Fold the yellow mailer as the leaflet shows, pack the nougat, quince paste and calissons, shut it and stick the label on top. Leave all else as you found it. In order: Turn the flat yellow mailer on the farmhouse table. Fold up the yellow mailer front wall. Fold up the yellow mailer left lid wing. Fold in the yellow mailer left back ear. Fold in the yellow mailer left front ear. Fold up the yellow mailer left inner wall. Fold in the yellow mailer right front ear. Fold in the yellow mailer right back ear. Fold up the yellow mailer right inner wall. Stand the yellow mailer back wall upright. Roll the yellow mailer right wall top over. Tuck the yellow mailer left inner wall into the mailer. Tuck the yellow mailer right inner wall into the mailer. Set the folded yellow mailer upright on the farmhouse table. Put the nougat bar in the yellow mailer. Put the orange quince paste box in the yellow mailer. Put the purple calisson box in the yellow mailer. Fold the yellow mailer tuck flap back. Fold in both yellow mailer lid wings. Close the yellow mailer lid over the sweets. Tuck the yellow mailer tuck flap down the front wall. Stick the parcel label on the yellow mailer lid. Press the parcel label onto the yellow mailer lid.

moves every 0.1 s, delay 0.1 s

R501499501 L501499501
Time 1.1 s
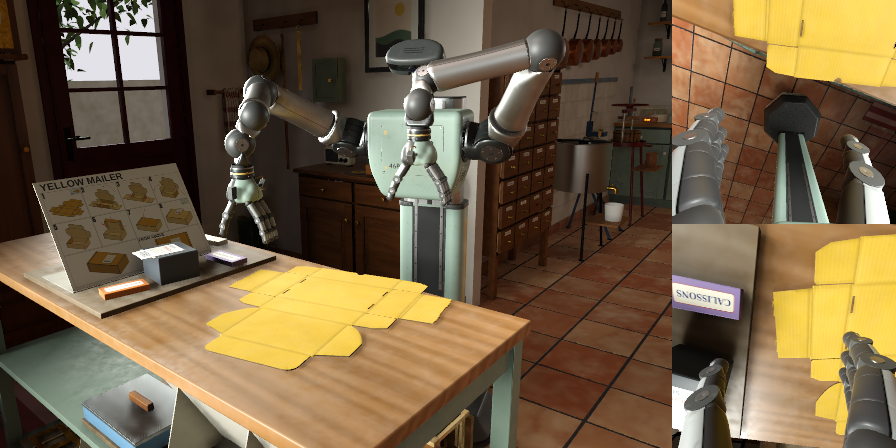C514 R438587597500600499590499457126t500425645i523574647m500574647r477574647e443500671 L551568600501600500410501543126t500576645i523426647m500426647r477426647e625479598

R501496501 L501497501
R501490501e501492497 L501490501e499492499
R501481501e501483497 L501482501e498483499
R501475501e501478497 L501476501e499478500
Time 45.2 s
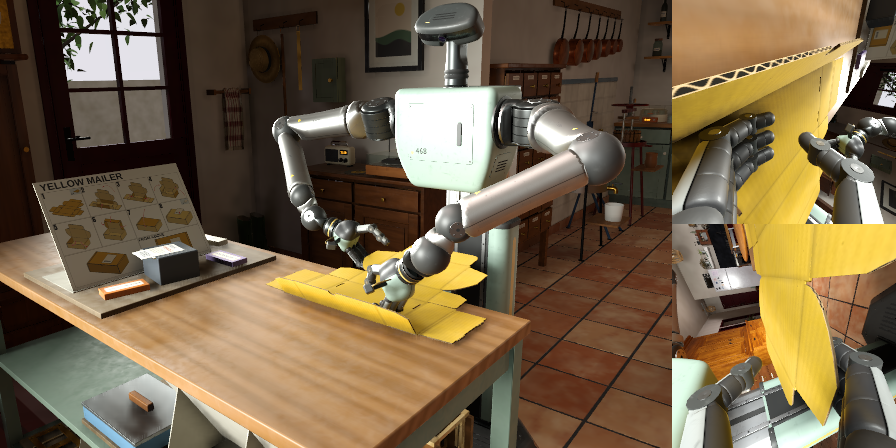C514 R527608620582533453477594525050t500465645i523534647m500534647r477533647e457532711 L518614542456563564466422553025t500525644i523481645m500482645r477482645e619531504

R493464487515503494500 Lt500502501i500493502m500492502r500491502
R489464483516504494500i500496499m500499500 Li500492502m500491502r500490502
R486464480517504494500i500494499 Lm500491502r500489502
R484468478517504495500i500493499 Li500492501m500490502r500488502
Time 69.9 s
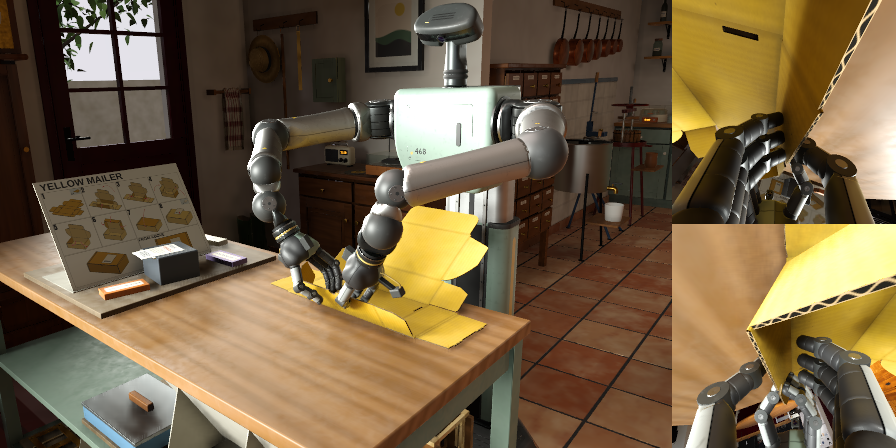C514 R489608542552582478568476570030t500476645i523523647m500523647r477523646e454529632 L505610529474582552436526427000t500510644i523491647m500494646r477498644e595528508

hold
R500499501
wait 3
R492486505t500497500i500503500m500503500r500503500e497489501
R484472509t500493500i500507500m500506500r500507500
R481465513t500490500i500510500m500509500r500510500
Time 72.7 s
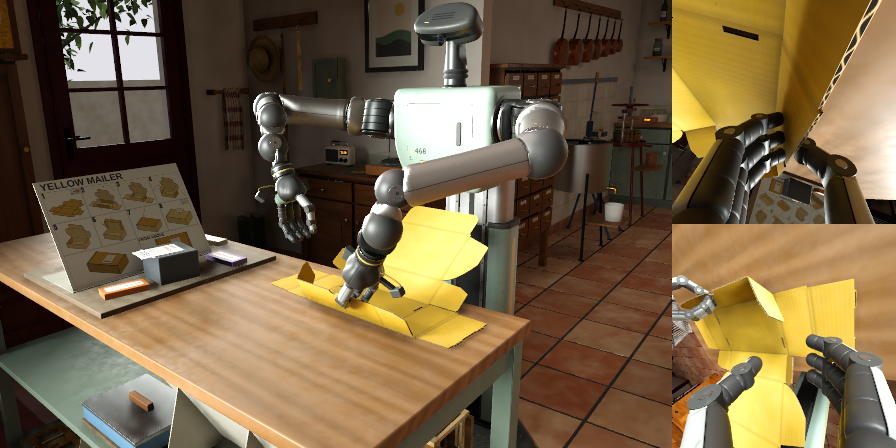C514 R477585589534588468444546569050t500466645i523533647m500533647r477533646e447512685 L505610529474582551436526427000t500510644i523491647m500494646r477497644e595528508

R480527524497493502500 L503494502496500503500
R479534524e504509517 L504490503495500505500
R482537520 L504488503495500506500
R489539513500500501500 L504489503495500505500
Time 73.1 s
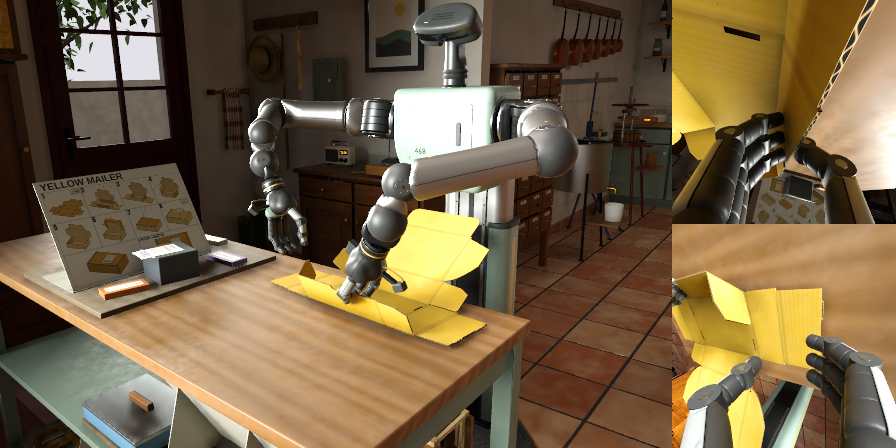C514 R468598600535588468437547562050t500466645i523533647m500533647r477533646e450516695 L506607530470583547435518426000t500510644i523492647m500494646r477497644e599527507

R497540505 L504492502496500503500
R501530500 L502495501498500502500
R502517499
R503507500 L501499501
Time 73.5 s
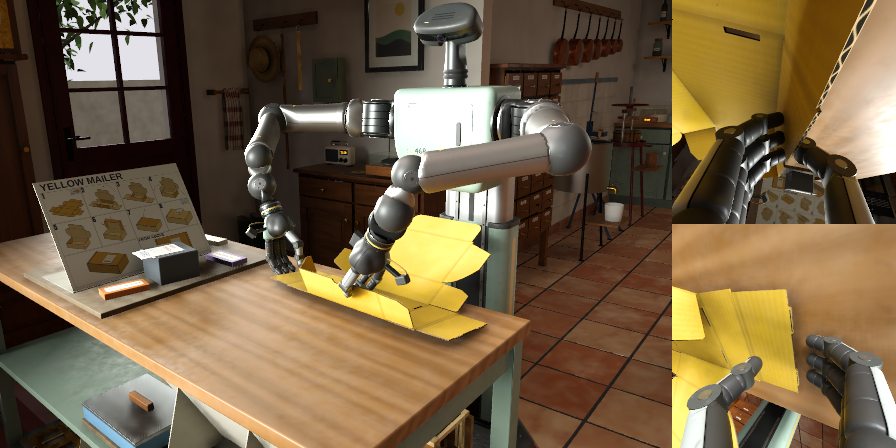C514 R466613601534588468437547561049t500466645i523533646m500533647r477533646e449521695 L506604530466584543435512425000t500510644i523492647m500494646r477497644e604526506

hold
Rr500501501
R503503500
Ri500503501m500503501r500502501
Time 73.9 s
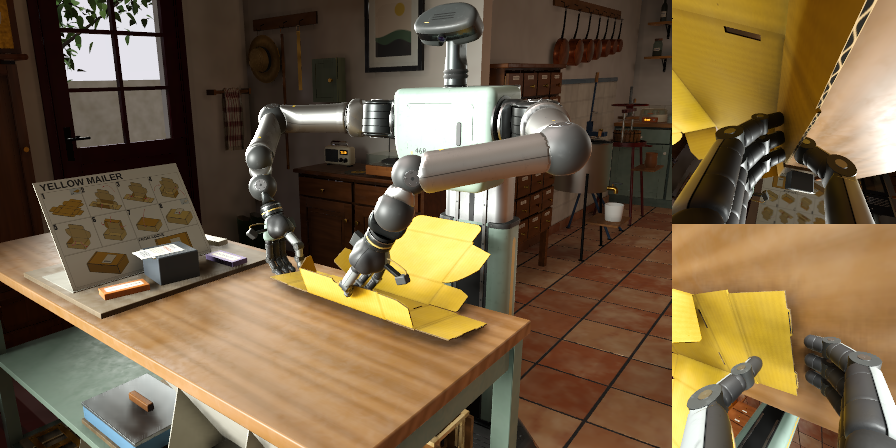C514 R466613601533589468436546562048t500466645i523531646m500531646r477532646e449521694 L506604530466584543434512425000t500510644i523492647m500494646r477497644e604526506

hold
R504502499i500504501m500504501r500503501 L503497501498499501500t500479489i500511495m500513495r500509496
R505501498 L505493502495499504500
R507501497i500504501m500504501 L505492502495500505500
R508501495i500504501r500503501 L504495501
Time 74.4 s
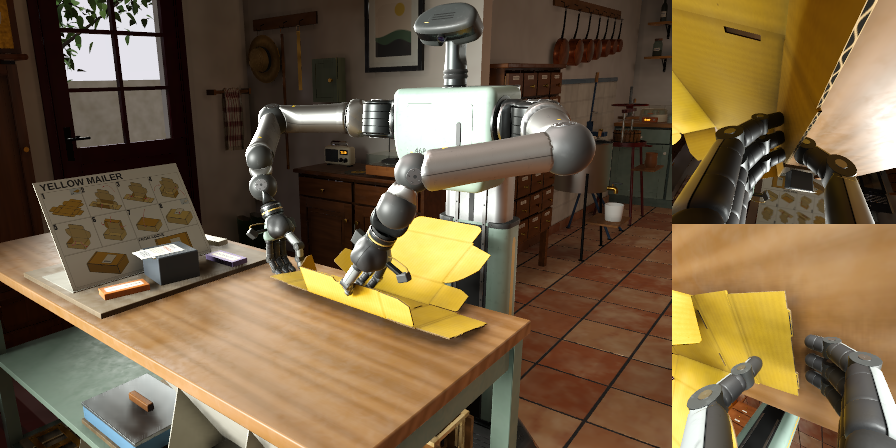C514 R466613601533589468436546562049t500466645i523532646m500532646r477532646e449521694 L507603531464584540435508425000t500510644i523492647m500494646r477497644e607526505

R509501494m500503501
R510501493
R509500494
R507498497498500498500
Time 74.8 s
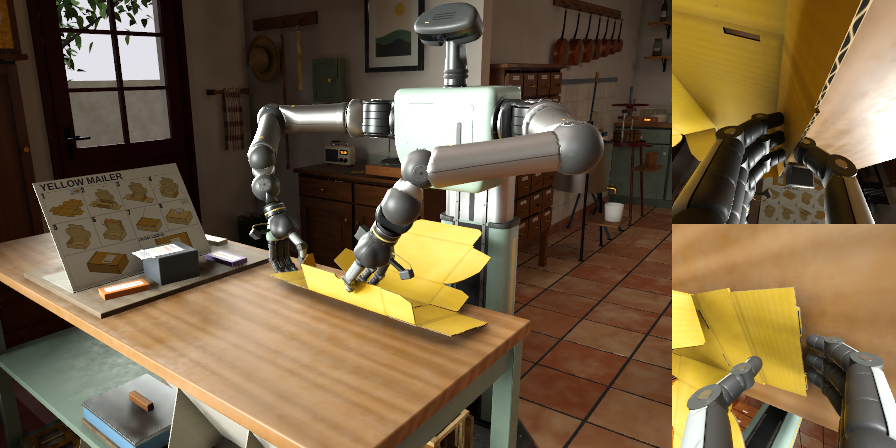C514 R469613599533589468436546562050t500466645i523534647m500534647r477534647e449521692 L508602531462584539434505425000t500510644i523492647m500494646r477497644e609526505

R505495498497500497500i500501501m500501500r500499501 L500501501500500499500
R504492499497501497500i500499500m500499500r500497501 L499503500502500498500
R503487498496501496500i500498499m500498499r500495500 L498507499504500497500
R504483496496500495500i500497499m500496499r500493499 L497511498505500495500
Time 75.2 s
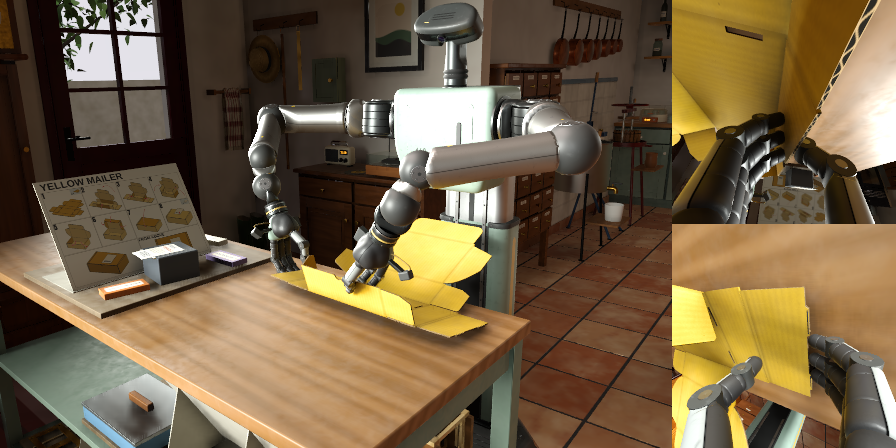C514 R470611598535587466438549561053t500466645i523536647m500536647r477539648e449521693 L508602530463584540435507425000t500510644i523492646m500495646r477497644e608526505

R506479494495500494500r500491499 L496513498506500494500
R508478493494500494500r500493499 L497514496507500494500
R511477492493500493500m500499500 L498512497506500494500
R514478490493500492500 L499509498504500495500
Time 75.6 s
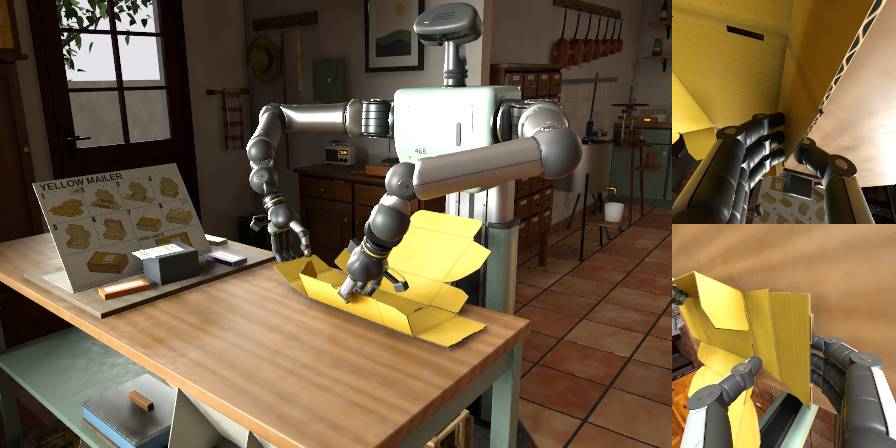C514 R472603595542581460442558557050t500466645i523533647m500533646r477533647e450521696 L506608529470583548435519426000t500510644i523493646m500495646r477497644e600528507

R515482487493500492500 L501506499
R517485485492500492500 L502505500500499499500
R507490495495500494500
R486498514499500499500
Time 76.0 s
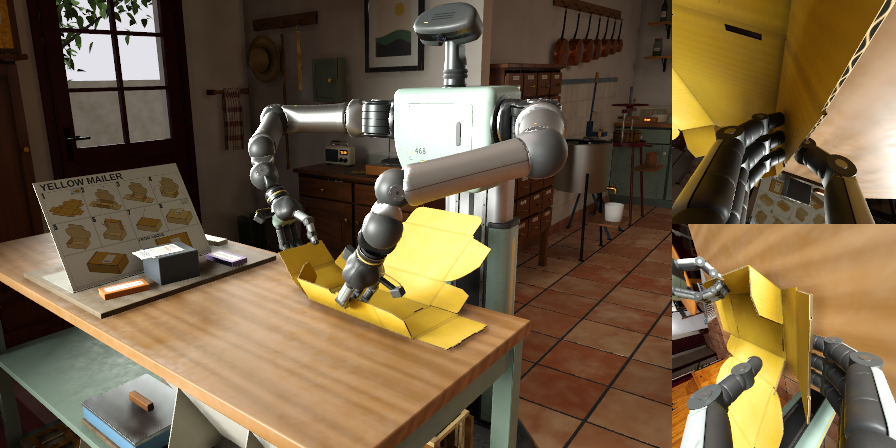C514 R478595590551571451449570549050t500466645i523533647m500533646r477532647e451522698 L505610528474582551437525427000t500510644i523492646m500495646r477497644e595528508

R472506526501501502500r500498500
R472514527r500499500
R479525521e501501505
R487536513r500502500
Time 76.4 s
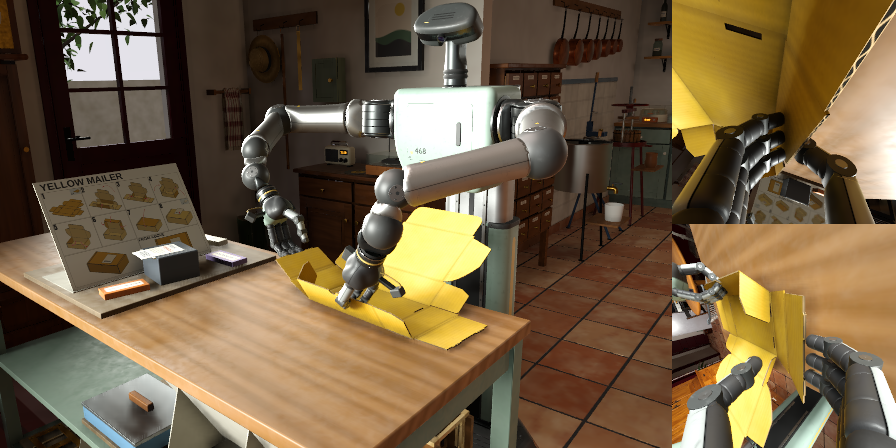C514 R469598599550571450449571550050t500466645i523533647m500533646r477531647e453522705 L505610528474582551437525427000t500511644i523492646m500495646r477497644e595528508

R494533507500499500500
R499517504r500502500
hold
Rr500501500
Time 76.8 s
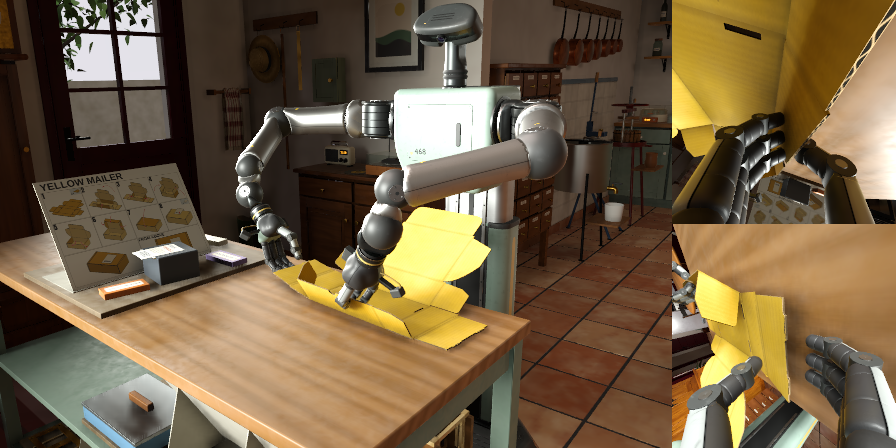C514 R465610602551570451449571549050t500466645i523533647m500533646r477532647e453524703 L505610528474582551437525427000t500511644i523492646m500495646r477497644e595528508

hold
Li500509497m500513494r500509495
hold
R502499499
hold
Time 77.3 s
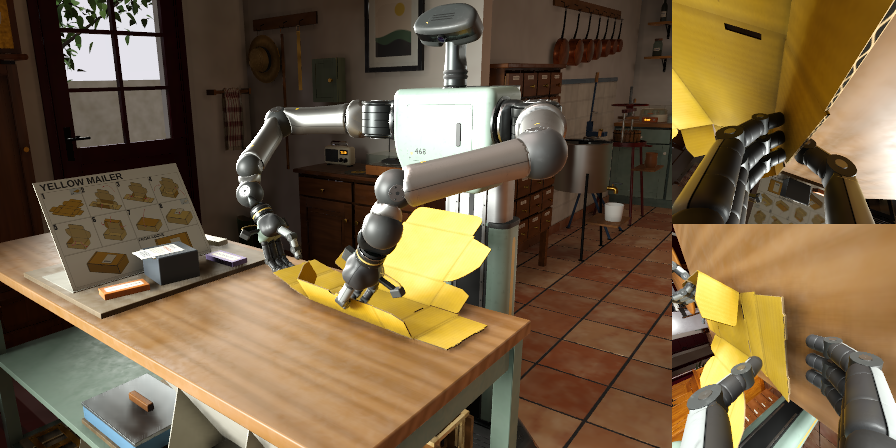C514 R465610603551571451449571549050t500466645i523533647m500533646r477533647e453524704 L505610528474582551437525427000t500511644i523492646m500495646r477497644e595528508

hold
L503504501500500500500
hold
R503500498t500502500i500498500m500499500r500498500
R514503491500502500500t500505500i500495500m500495500r500495500
R525505484500503500500m500492500
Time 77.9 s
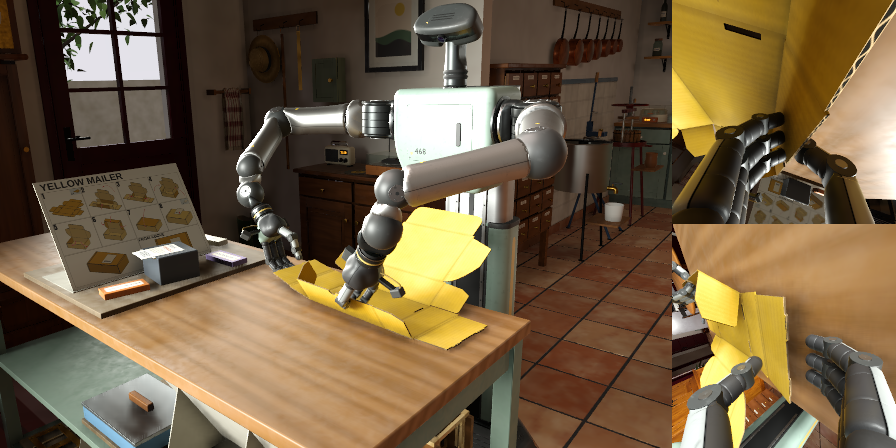C514 R466610601551571450450571549049t500466645i523532647m500532646r477532647e453524703 L505610528474582551437526427000t500511644i523492646m500495646r477497644e595528508

R528500481t500506500i500495500m500495500r500495500
R525492480501501502500t500506500i500495500m500495500r500495500
R522478480503500504500t500506500i500495500m500496500r500495500
R521466480505500505500t500503499i500499500m500499500r500499500
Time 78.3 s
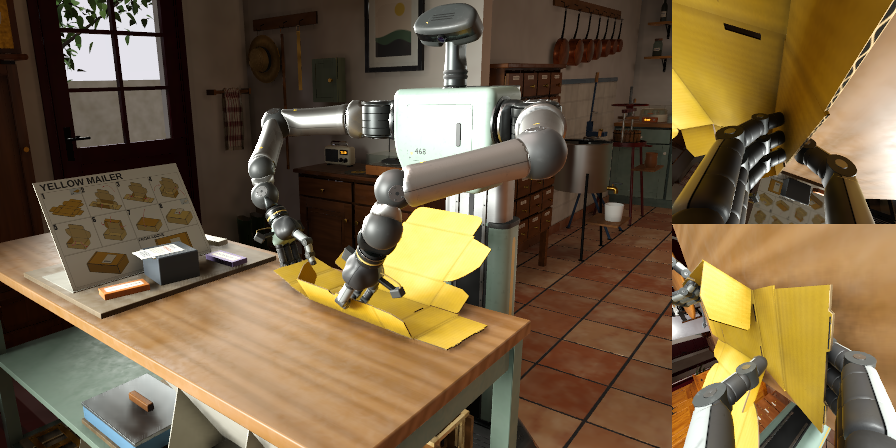C514 R477609593548572451450569552036t500472645i523526647m500526646r477526647e451525699 L505610528474582551437526427000t500511644i523492646m500495646r477497644e595528508

R524465477506500507500t500507498i500497499m500497499r500497499
R528469474507500508500t500512495i500495498m500494498r500494498e492482459
R531475471508500508500t500510496r500494498e491478448
R533481469508500508500t500508498i500494499m500494499r500494499
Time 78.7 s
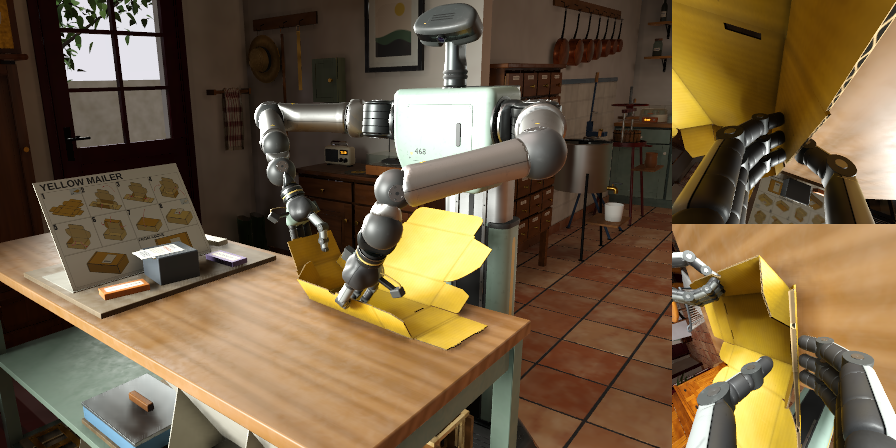C514 R487595582541581458443558558025t500481643i523523646m500523646r477523646e448519688 L505610528474582551437526427000t500511644i523492646m500495646r477497644e595528508

R534489468507499508500t500493503i500501501m500501501r500501501
R534497468507499507500i500502502m500502502
R534505468506500506500m500503502
R529507473504500505500r500501501
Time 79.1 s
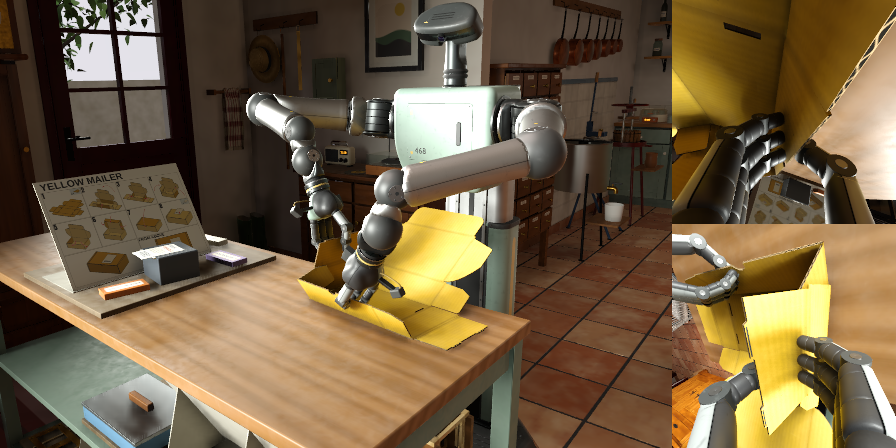C514 R500592568532589468438545564028t500478644i523524647m500524647r477523647e446511660 L505610528474582551437526427000t500511645i523492646m500495646r477498644e595528508

R510490492500500501500e505491486
R488470511497500497500t500499500i500496500m500497499 L501502505i500509496m500512494r500507497
R475462525496500495500i500495500m500496499
R471461529495500495500t500501500i500496499m500498499r500499499
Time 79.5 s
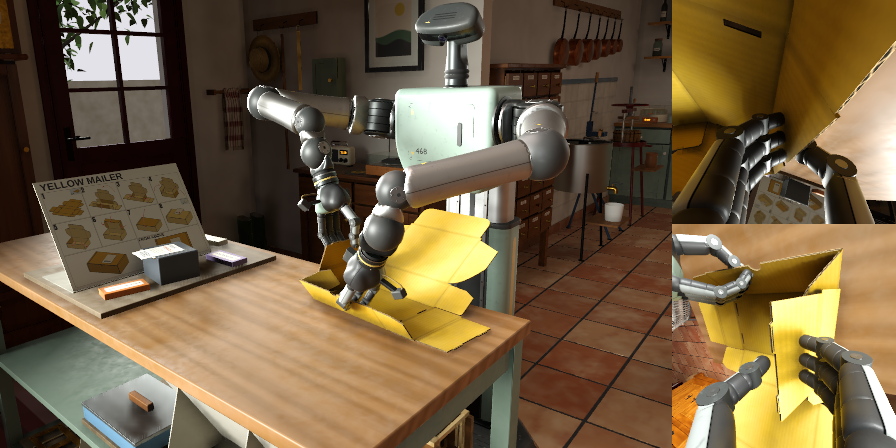C514 R502585567531590469437544565032t500475645i523525647m500524647r477524647e448507653 L506610528474582551437526427000t500511645i523492646m500495646r477498644e595528508

R471467527497501495500t500501500i500496499
R475474522499504495500
R482486509504510493500i500499500
R489498497510516491500i500501500
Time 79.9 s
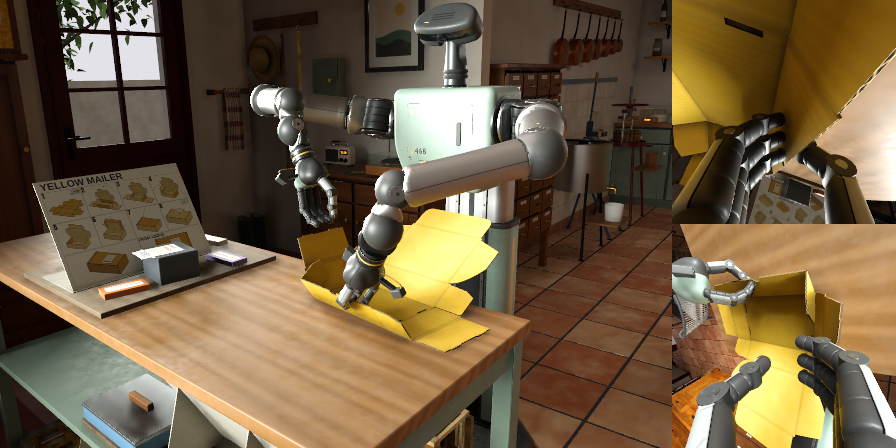C514 R491572577535586464442550564030t500476645i523522647m500523647r477523646e447506676 L505610528474582551437526427000t500511645i523492646m500495646r477497644e595528508

R494505489513520491500
R496508487514522491500e499500479
R496508488514522491500i500501500e500499479
R496507488513522491500
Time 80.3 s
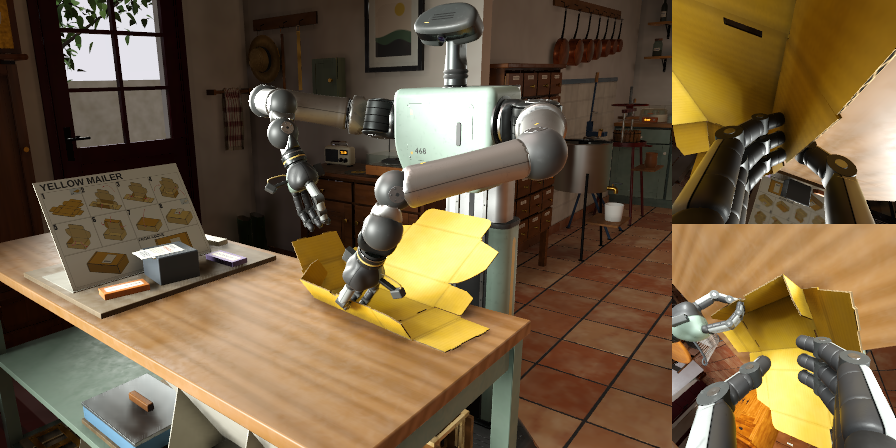C514 R487574573538587469475542587030t500476645i523522647m500523647r477523646e447506671 L505610528474582551437526427000t500511645i523492646m500495646r477497644e595528508

R496508488514522490500
R496509488514522490500
R496508487513522491500
R496508487513522491500 Lt500478488i500508498r500509496
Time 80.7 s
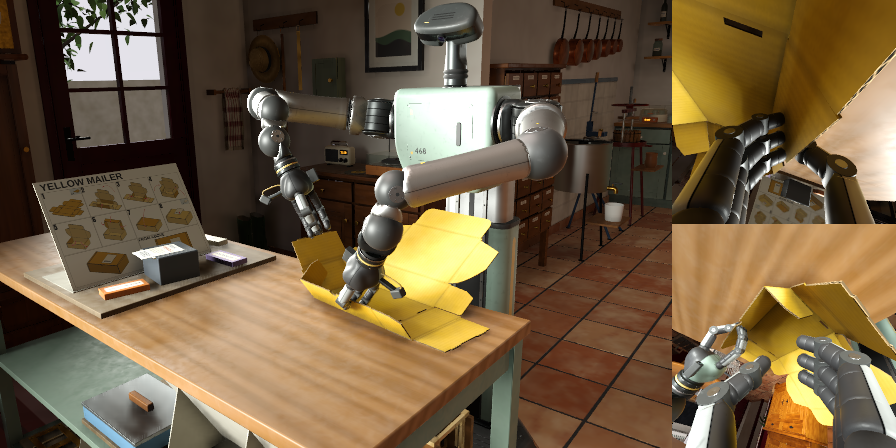C514 R485578568543586474512523596030t500476645i523523647m500523647r477523646e447508663 L505610528474582551437526427000t500511645i523492646m500495646r477497644e595528508

R496508487514522491500
R496508488514522491500
R496508488513522491500
R496509488513522491500
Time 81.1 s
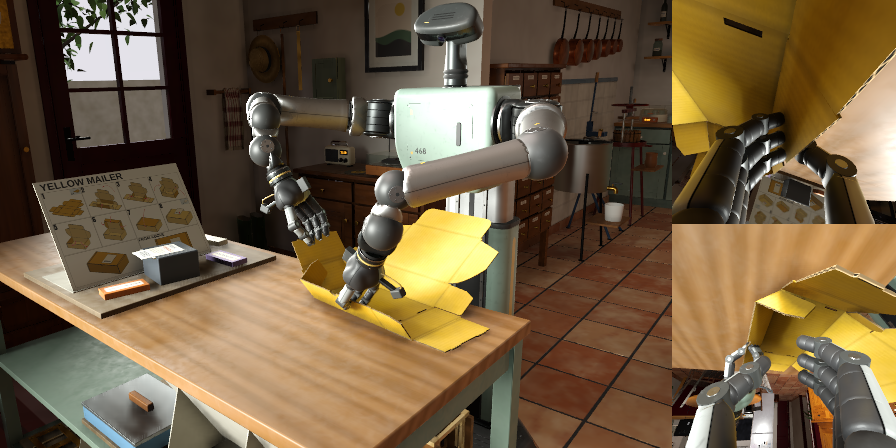C514 R483582562547585476546500589030t500476645i523523647m500523647r477523646e447511655 L505610528474582551437526427000t500511645i523492646m500495646r477497644e595528508

R497511486513521491500
R499513483511518492500
R503521476507512495500
R507529471503505498500e510512466
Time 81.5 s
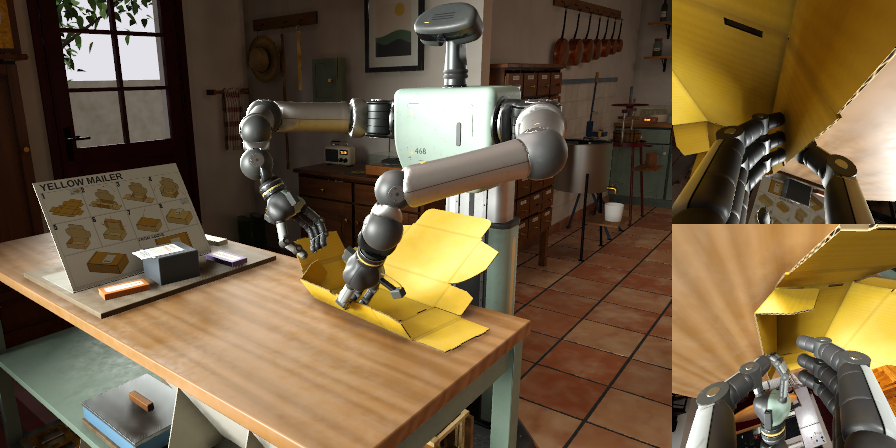C514 R481587555552582477567477570030t500476645i523523647m500523647r477523646e448516648 L505610528474582551437526427000t500511645i523492646m500495646r477497644e595528508

R513533473501502500500
R516532479
R518531488
R518527493
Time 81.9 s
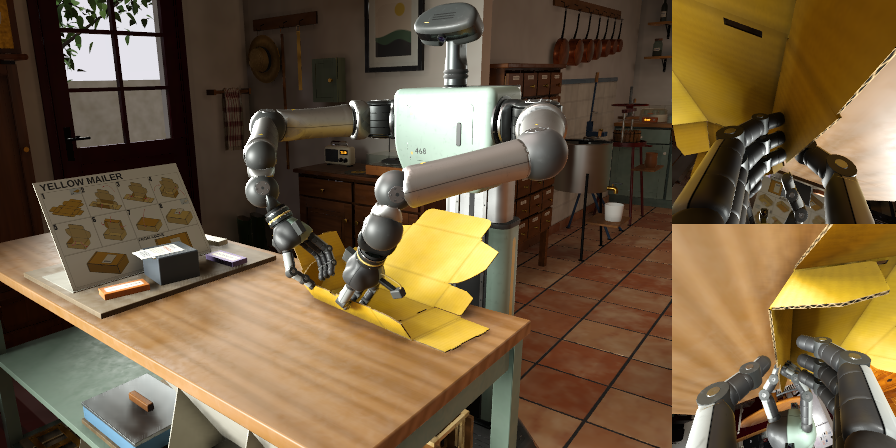C514 R486602544552582477569475568030t500476645i523523647m500523647r477523646e452522635 L505610528474582551437526427000t500511645i523492646m500495646r477497644e595528508

R512517497
R504504499
hold
hold
hold
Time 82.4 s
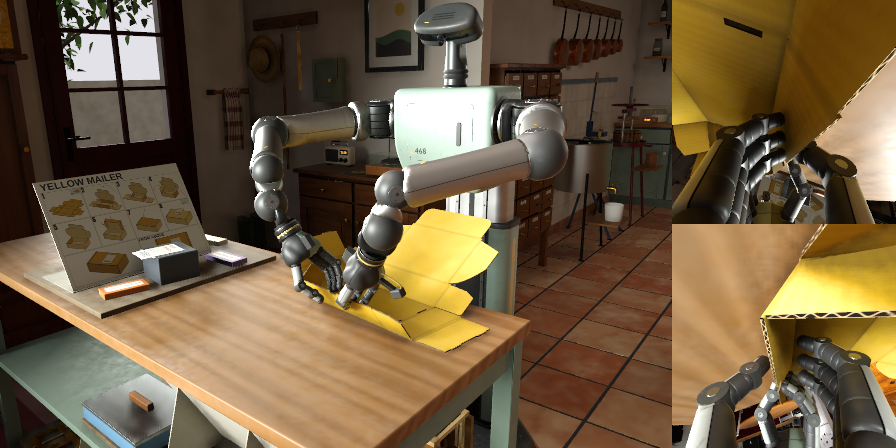C514 R490608542552582477569476568030t500476645i523523647m500523647r477523646e453527632 L505610528474582551437526427000t500511645i523492646m500495646r477497644e595528508

hold
hold
R500500502
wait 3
L501499501500500500500
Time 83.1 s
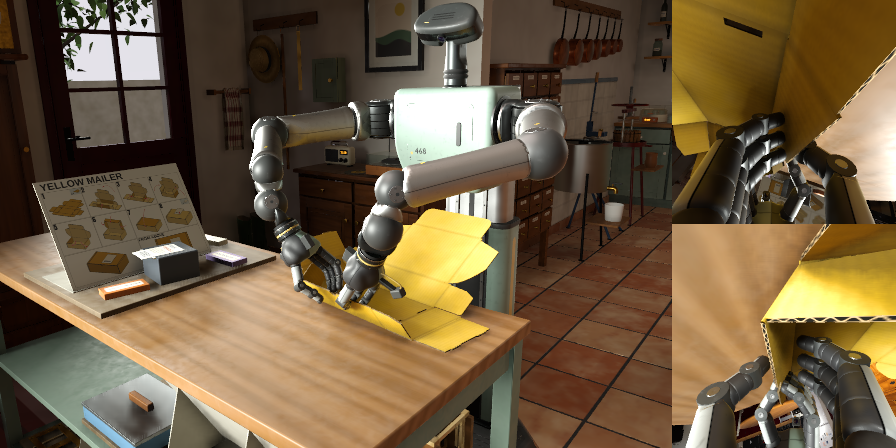C514 R490608543552582477569476568030t500476645i523523647m500523647r477523646e453527633 L505610528474582551437526427000t500511645i523492646m500495646r477497644e595528508

hold
hold
hold
L501499501500500500500
hold
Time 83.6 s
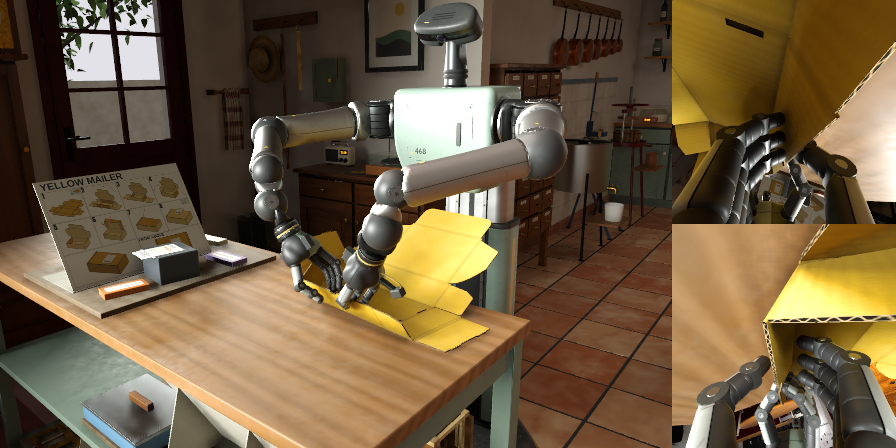C514 R490608542552582477569476568030t500476645i523523647m500523647r477523646e453527633 L505610528475582552437526427000t500511645i523492646m500495646r477497644e595528508

Lt500477487i500507497r500509495
hold
R502499501t500502500i500498500m500498500r500499500 Lt500483491i500505498m500508496r500507496
R504500502500503499500t500505500i500495500m500495500r500496500 Lt500495498i500502500m500503499r500502499
R505501503501505499500i500495500 Lt500501500i500500501m500499500r500500501
